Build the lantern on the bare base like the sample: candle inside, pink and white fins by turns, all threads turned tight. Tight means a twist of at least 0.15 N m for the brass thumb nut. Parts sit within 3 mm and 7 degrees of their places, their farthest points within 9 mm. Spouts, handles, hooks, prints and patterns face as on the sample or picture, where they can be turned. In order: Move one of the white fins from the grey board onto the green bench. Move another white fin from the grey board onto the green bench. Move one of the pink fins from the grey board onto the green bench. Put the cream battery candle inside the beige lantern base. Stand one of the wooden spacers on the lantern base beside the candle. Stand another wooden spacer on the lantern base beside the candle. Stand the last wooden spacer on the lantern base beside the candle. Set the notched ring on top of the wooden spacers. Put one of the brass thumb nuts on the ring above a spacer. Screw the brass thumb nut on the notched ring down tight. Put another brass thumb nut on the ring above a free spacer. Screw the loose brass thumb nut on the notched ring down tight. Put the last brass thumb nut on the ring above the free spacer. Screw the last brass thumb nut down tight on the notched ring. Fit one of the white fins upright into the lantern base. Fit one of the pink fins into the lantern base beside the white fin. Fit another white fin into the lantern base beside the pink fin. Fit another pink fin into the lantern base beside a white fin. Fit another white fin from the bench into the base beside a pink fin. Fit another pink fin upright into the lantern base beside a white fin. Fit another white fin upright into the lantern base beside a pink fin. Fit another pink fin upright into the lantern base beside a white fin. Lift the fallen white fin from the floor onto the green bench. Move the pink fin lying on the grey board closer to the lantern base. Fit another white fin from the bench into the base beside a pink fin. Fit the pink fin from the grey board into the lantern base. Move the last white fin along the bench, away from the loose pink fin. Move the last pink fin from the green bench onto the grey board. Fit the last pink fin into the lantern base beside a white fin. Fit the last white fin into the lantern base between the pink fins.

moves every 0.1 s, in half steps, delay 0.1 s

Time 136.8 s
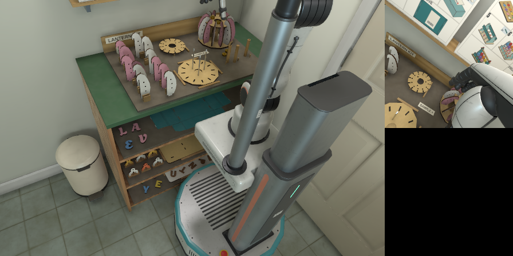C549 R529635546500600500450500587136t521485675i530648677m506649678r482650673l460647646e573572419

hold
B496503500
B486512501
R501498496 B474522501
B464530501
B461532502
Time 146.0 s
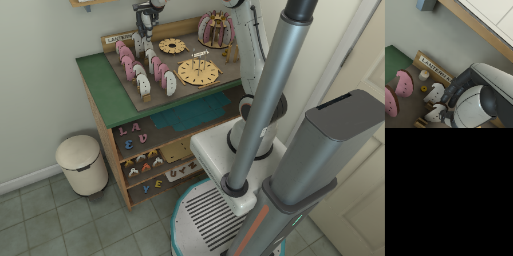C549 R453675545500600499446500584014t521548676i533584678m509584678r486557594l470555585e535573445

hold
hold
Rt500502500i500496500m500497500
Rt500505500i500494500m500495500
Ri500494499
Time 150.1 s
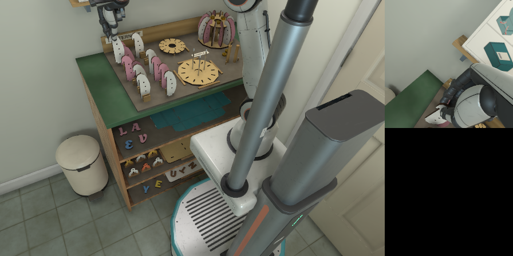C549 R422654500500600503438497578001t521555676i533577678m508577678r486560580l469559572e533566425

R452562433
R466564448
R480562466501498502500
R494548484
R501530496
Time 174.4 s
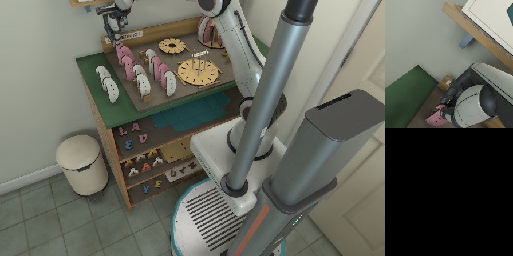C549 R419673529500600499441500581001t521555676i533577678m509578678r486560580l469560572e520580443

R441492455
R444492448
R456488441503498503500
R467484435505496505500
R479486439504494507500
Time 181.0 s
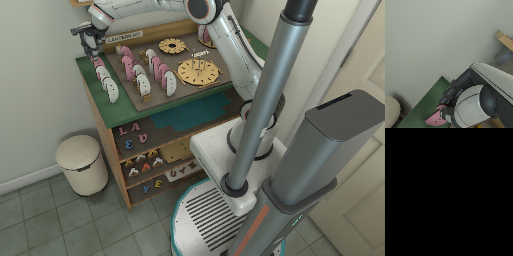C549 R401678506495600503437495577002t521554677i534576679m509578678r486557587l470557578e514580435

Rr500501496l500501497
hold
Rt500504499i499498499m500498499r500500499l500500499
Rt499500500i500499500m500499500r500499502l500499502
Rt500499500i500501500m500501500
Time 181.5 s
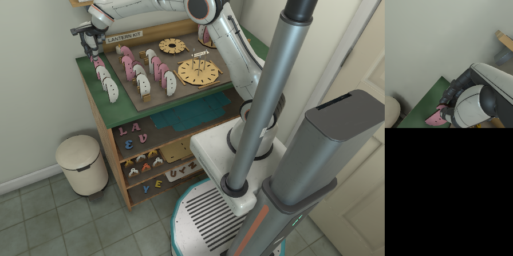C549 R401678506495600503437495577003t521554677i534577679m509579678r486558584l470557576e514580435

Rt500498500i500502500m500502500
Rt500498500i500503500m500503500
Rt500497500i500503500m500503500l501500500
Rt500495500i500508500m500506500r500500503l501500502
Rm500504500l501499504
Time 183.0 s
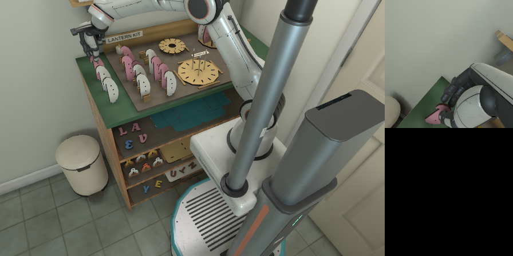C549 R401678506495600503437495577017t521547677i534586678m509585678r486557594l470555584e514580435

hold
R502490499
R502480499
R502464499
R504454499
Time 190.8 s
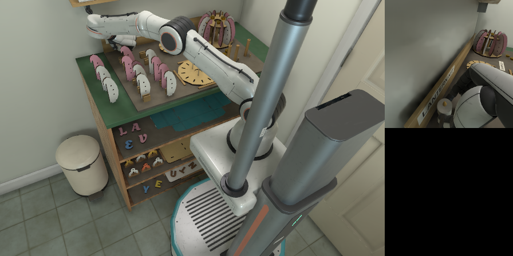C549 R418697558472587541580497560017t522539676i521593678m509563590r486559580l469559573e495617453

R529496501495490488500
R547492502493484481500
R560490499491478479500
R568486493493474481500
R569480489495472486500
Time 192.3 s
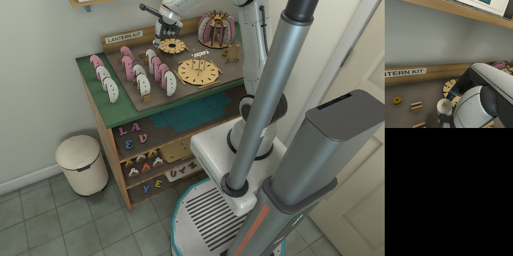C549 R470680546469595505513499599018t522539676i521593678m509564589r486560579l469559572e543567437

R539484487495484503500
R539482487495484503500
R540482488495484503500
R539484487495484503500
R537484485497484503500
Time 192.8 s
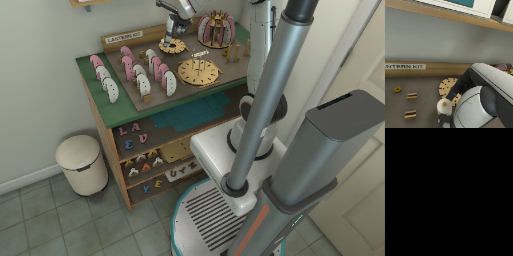C549 R480676542467594496499504600018t522539676i521593678m509564589r486560579l469559572e551564433

R537484485497482503500
R539484487497482505500
R539486487497484505500
R541486486497482505500
R550482482497478505500
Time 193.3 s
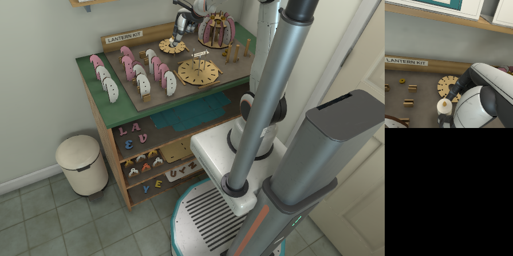C549 R490672539464593488483506598018t522539676i521593678m509564589r486560579l469559572e556562430

R557482480494474507500
R560482479494474509500
R575484476493468511500
R593486469492460514500
R591494470492460514500
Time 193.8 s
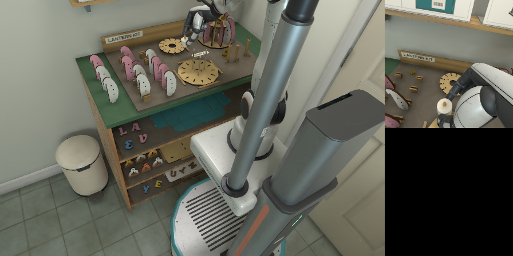C549 R507667532462589475458507590018t522539676i521593678m509564589r486560579l469559572e563562430

R570506477493470511500
R541518484493480504500
R519524493
R505522495496496499500
hold
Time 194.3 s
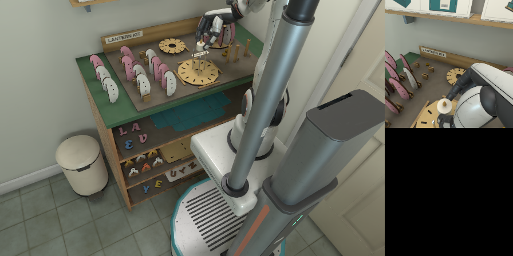C549 R520670528462585464441507580018t521539676i521593678m509564589r486560579l469559572e566564438

hold
hold
hold
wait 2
R499500498
hold
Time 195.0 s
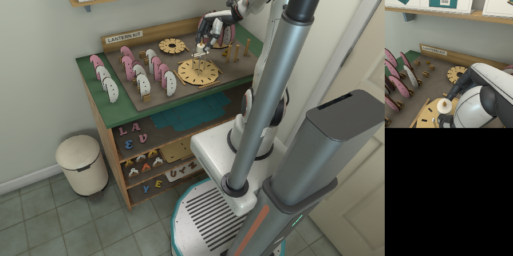C549 R520671528462585463441508580018t521539676i521593678m509564589r486560579l469559572e566564438

hold
hold
R501510498
R501524498502500501500
R501544496
R502558499
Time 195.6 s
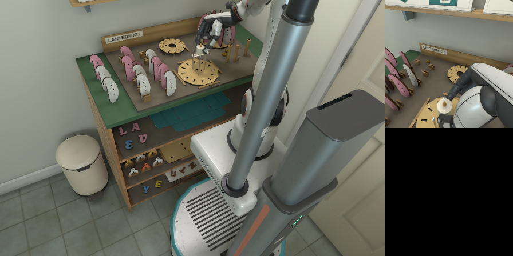C549 R520675528462585464440507580018t521539676i521593678m509564589r486560579l469559572e566565440

R501564498
R501562498
R501564498
R501562498
R501548498
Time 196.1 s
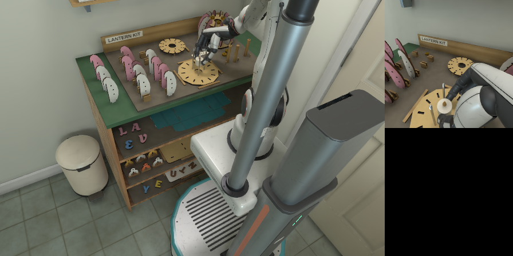C549 R520692528462585463440508580018t521539676i521593678m509564589r486560579l469559572e566570451

R501532498
R502514499
hold
hold
hold
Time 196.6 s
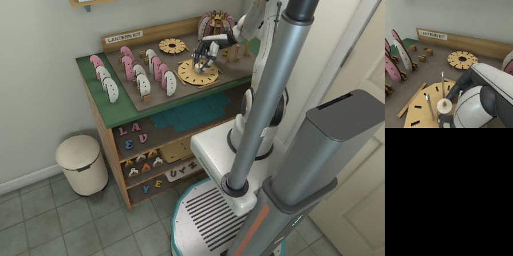C549 R520699528462585464440507580018t521539676i521593678m509564588r486560579l469559572e566572453

R499498498
R499502498
R501506496
R501508496
R501508498
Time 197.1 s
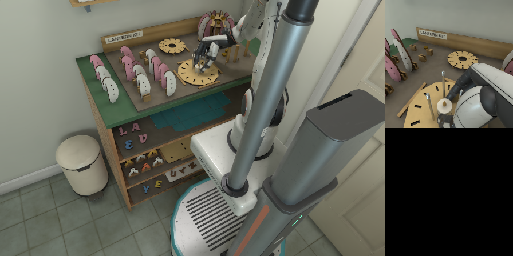C549 R520700527462585464440507580018t521539676i521593678m509564588r486560579l469559572e566572454

R501508498
R501508498
hold
R501498498
hold
hold
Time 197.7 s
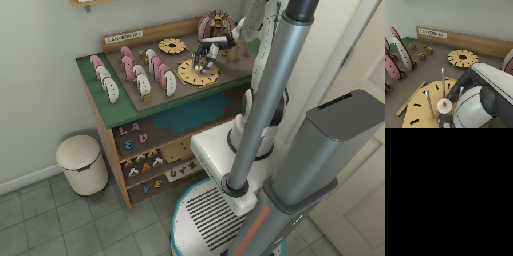C549 R520701527462585464440507580018t522539676i521593678m509564588r486560579l469559572e566573455

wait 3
Rt501509498i501492498r500501500
Rt500504499i500496499
Rt500499500i500501500r500499500
Rr500499500
Rt500498500i500502500
Rt500498500i500502500
Rt500497500i500503500
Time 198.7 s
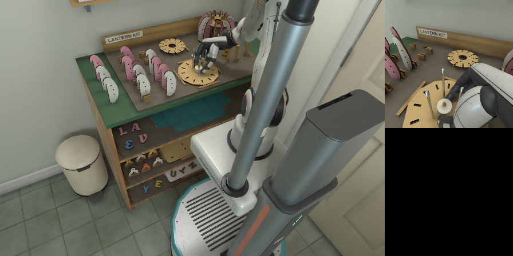C549 R520701527462585464440507580021t521537676i521594678m509564588r486560580l469559572e566573455

Ri500503500
Rt500499500i500503500
R500492500
R500482500i500502500
R499462502m500499503r500499502l500499502
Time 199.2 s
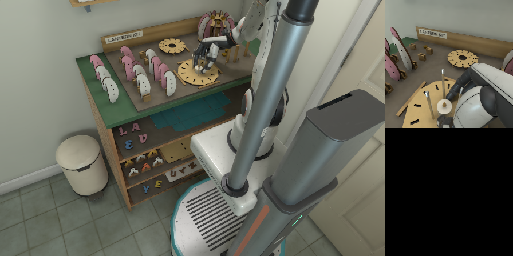C549 R520700528462585464441507580025t521535676i521598678m509564588r486560580l469559572e566572454

R501442502m500498509r500498506l501498505
R501422502m500497510r500499505l501498504
R500410500m500498511r500499509l501498507
R501402498m500500503l500500505
R501402498m500500503r500499506l500500504
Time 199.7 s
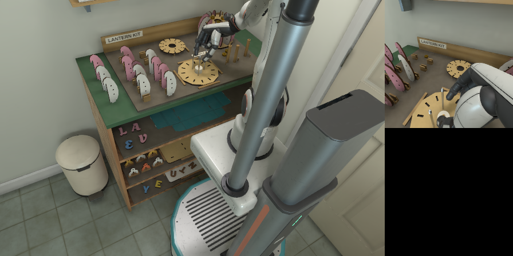C549 R520679528462586465441507580024t521535676i522599678m509561601r486558589l469556580e566566442

R501422498t500499500m499500503l501500502
R501452498m499500503r500500503l501500502
R501476498498498501500m500500503
R500486500m500501503l500499502
hold
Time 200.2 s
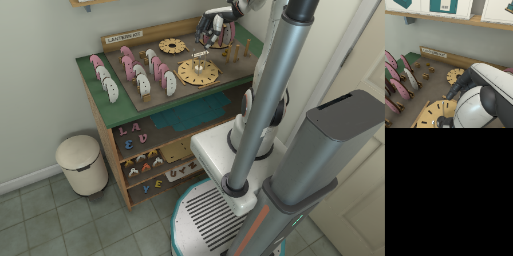C549 R520667528462585464440507580025t521534676i522599678m509561604r486557594l470556583e566564436

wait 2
R501498498
hold
Rt500498501i500503501m500500502
Rt500485503i501516503m499499519
Rt500468503i506534503m497521551
Rt501463500i507537500m498563567
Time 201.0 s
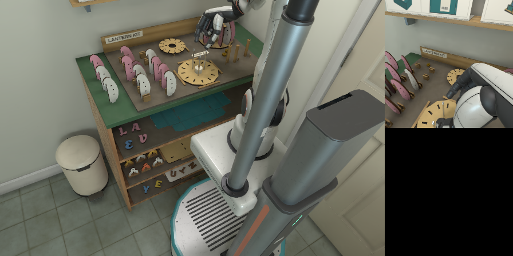C549 R520667528462585464440507580049t521519680i523617681m508562628r486557594l469555584e566564436

Rt500465495i506529496m500584550
Rt500479495i507517496m503558521
Rt500489497m503532501
Rm501512499
Rm500509500
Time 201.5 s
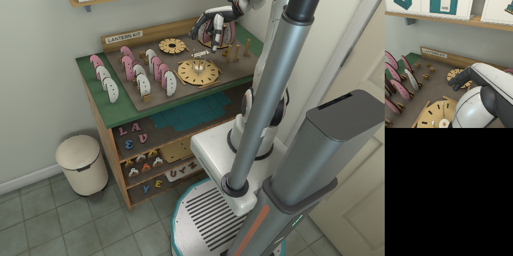C549 R520667528462585464440507580136t521484675i533647678m509646677r486557594l469555584e566564436

hold
hold
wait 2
R509500505505500497500t500510502i500495501m500495500
R520502511508500494500t500516502i500490501m500490500
R538506522513498491500t500516501i500489500m500488500
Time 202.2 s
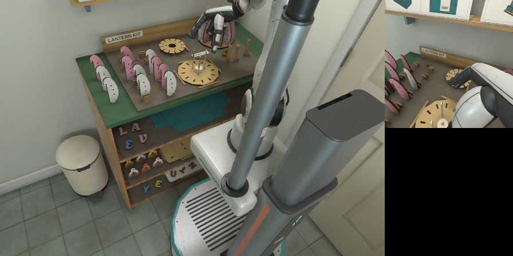C549 R522667530464587466440506580129t522493677i533641679m509645678r486557594l469555584e566564436

R555512533519498484500t500511500m500488500
R571516544524498479500t500510500i501493499m500488500
R580516548527498476500t500512500i501490500m500488500
R584516551529496477500t500513500i500488500m500488500
R584518551531496477500t500510500i500489500m500488500
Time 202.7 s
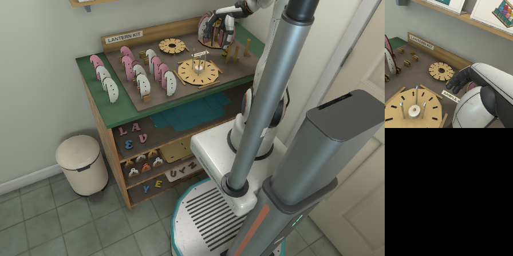C549 R541672543480597485439500579092t522512677i534626678m509626678r486557594l469555584e568564438

R574518547528498479500t500509500i500489500m500488500
R564514538524498479500t500509500i500488500m500488500
R543510526516498486500t500508500i500488500m500488500
R527506515511500490500t500508500i500488500m500488500
R513502506t500509500i500488500m500488500
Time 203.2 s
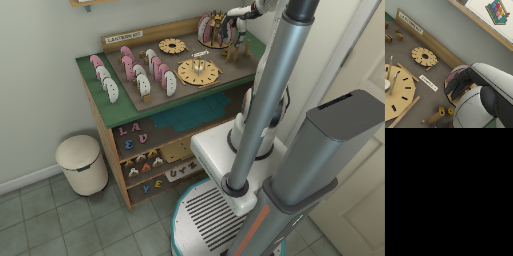C549 R557676554494600503437494577060t522525677i534608678m509607678r486557594l469555584e571565439

R504498499503500497500t500509500i500487500m500488500
R499498498t500510500i500493500m500495500
Rt500509500i500494500m500495500
Rt500504500i500497500m500497500
Rm500498500
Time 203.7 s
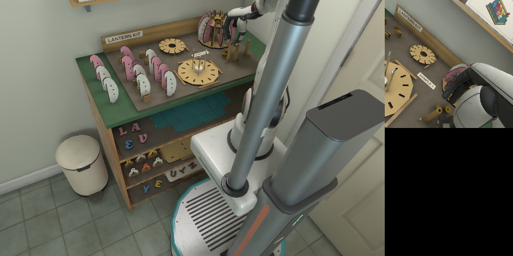C549 R557676554496600504437494577035t522539677i534594678m509595678r486557594l469555584e570565439

R499504496t500502500i500497500m500498500
R500514494t500505500i500495500m500495500
R500526492t500506500
R500536492t500505499i500497499m500498499
R500536494t500502500i500499500m500499500
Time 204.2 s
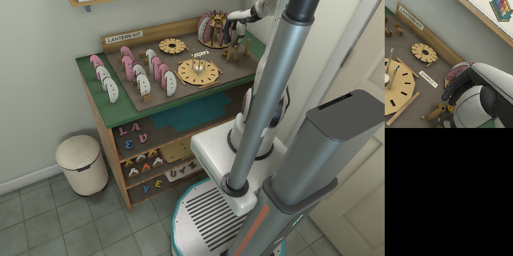C549 R557681553496600504437494577024t522544677i534589678m509589678r486557594l469555584e571565441

R499532496
R501520498
hold
hold
hold
Rt499506500i500494500m500495500
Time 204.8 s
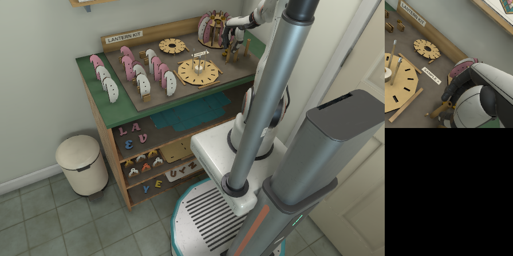C549 R557686552496600504437494577023t522544677i534589678m509589678r486557594l469555584e571566443

hold
Rt500506500i500494500m500495500
Rt500506500i500493500m500495500
Rt500505500i500494500m500495500
Rt500506500i500493500m500495500
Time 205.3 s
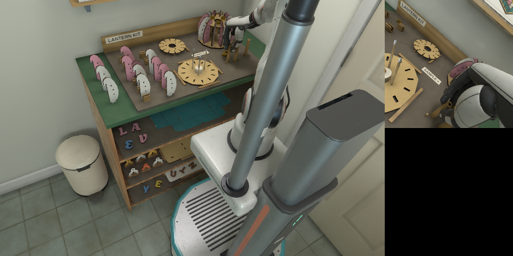C549 R557686552496600504437494577008t521552677i534580679m509582678r486557594l469555584e571566443

Rt500504499i499497499m500499499
Rt501509497i499496498m500497498r499500498l501501498
Rt502514495i498495497m500494497r500500496l501501496
Rt502515494i498494497m500493496r500500496
Rt501514495i498492497m500492496r500500496l501501496
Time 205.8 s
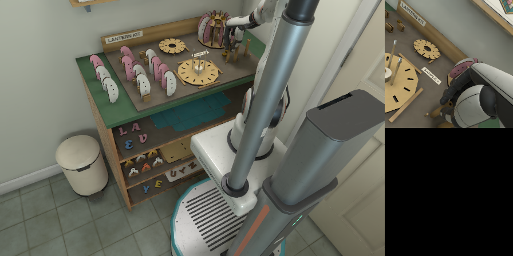C549 R557686552496600504437494577004t522555677i534578678m509582678r486557590l470556581e571566443

Rr500500496l501501497
Rr500500496l501501497
Rm499492497r500501496l500501497
hold
R501492498r499501496l500501497
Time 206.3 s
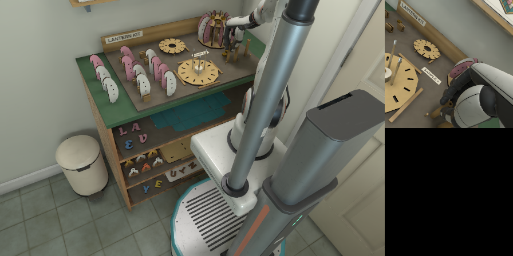C549 R557686552496600504437494577003t521554676i534578678m508581678r486558585l470558576e571566443

R501482498
R501464498r499501496l500501497
R498450499
R489440493
R475436479i499493498r500502499
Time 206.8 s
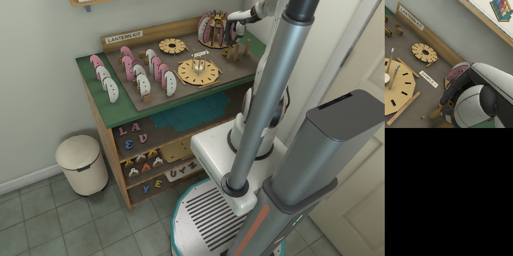C549 R557676552496600505437494577003t521554676i534577678m508581678r486559580l469559573e570564437

R455432465
R440430455
R431432449
R429436446
R429438446
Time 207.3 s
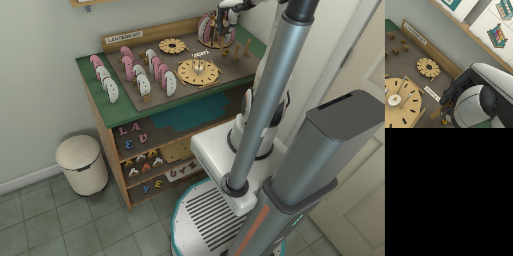C549 R541658540496600505437494577002t521555676i535577678m508580678r486560580l469559573e565559418

R429446448
R438462454
R452482464
R471504478
R488518491
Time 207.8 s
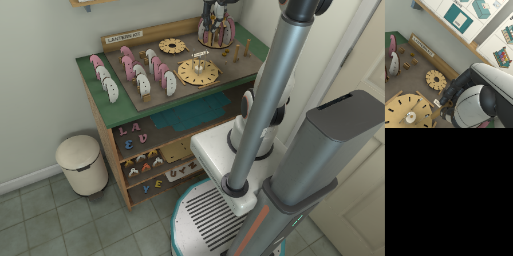C549 R527651530497600505437494577002t521555676i535577678m508580678r486560580l469559573e565558406

R499520498
hold
hold
hold
R500500500501500502500
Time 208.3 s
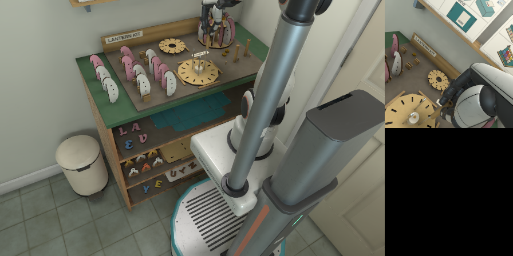C549 R526653529496600504437494577002t521555676i535577678m508580678r486560580l469559573e565558407

R502502499502500507500
R503506497502500507500
R503508497
R501510498
R500510500
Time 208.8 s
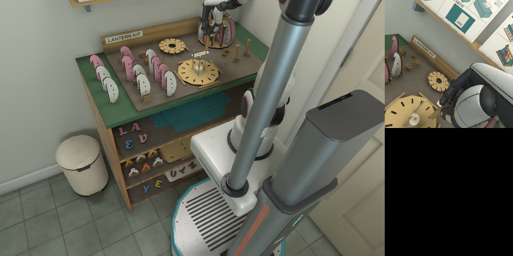C549 R526655529492600506437491577002t521555676i535577678m508580678r486560580l469559573e565558407

R500508500
hold
hold
hold
R501512498
R501528498
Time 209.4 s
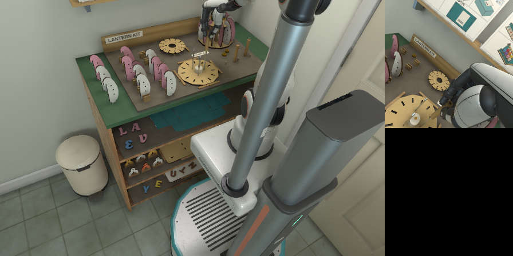C549 R526656529492600506437491577002t521555676i535577678m508580678r486560580l469559573e565558408

R500546500
R501560498
R500562500
R502562499
R502562499
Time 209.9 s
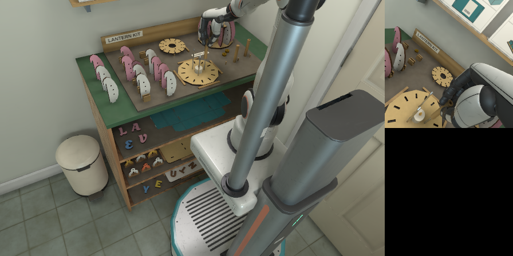C549 R526670529492600505437491577002t521556676i535577678m508580677r486560580l469559573e564559415

R501562498
R500548500
R501534498
R501516498
hold
